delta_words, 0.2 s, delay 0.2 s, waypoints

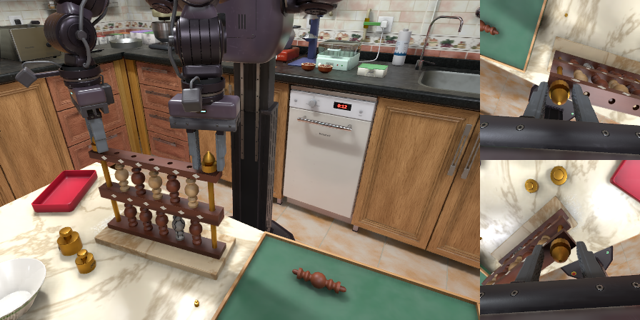R -297 267 566, 0 100 0, -58 0 82, 46. L -59 269 476, 0 100 0, -99 0 16, 34. Base. Camera 512, 0 48 87, 100 1 0

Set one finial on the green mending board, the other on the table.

R left 1 down 1 cw 5 open 1 L right 0 cw 4 open 12 B500500500
